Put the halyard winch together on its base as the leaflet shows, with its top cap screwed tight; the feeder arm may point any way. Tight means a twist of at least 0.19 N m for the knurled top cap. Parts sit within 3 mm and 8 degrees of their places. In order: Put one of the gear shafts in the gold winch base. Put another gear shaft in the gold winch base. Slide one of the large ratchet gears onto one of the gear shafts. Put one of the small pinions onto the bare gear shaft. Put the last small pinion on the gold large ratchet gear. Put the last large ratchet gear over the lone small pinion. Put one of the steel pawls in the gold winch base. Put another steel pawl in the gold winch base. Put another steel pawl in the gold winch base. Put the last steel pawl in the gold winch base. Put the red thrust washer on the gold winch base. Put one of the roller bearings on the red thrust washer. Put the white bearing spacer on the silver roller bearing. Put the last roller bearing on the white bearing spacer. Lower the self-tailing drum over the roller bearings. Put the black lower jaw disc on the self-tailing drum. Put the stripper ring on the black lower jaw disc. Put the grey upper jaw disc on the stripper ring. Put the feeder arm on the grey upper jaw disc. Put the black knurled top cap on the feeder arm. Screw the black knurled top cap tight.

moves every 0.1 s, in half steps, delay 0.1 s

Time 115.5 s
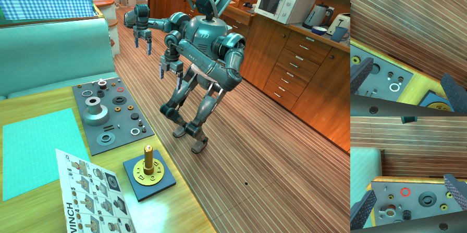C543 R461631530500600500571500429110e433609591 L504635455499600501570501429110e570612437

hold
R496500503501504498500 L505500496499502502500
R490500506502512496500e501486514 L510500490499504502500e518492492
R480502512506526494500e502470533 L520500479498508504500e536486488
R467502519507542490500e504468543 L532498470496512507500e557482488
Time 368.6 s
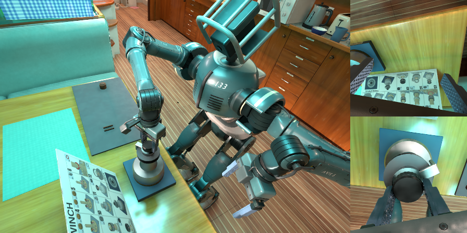C543 R490646363500600501429500571045e469577434 L552634316466594498507501400110e640610321

R497502494497596501500
R495502493497596501500
R495502493498594499500
R495504493497594501500
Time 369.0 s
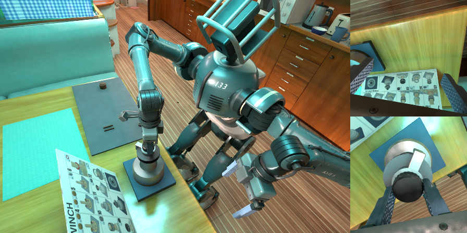C543 R490647362500600501493499600045e472573433 L552634316466594498507501400110e640610321

R495504493497596501500
R494502494497596501500
R494502494497594501500
R494502494497594501500
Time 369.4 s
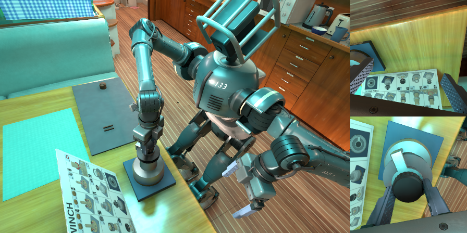C543 R490647362501600501559499580045e476569432 L552634316466594498507501400110e640610321

R493504496497594501500
R495504497497594501500
R496504498498592499500
R495504497497570501500
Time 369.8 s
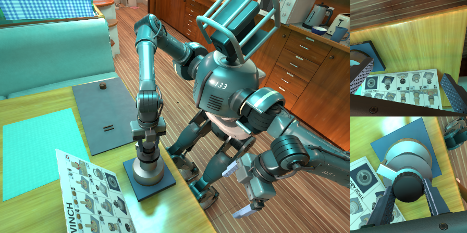C543 R489647361501600501597499523045e481565431 L552634316466594498507501400110e640610321

R496502495498534504500
hold
R497502496
R500500500500500500500
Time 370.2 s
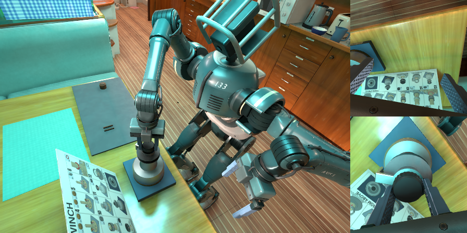C543 R489647361501600500600499500045e497557428 L552634316466594498507501400110e640610321

R498498499
R499496497499498502500e513496498
R497496496e513496498
hold
hold
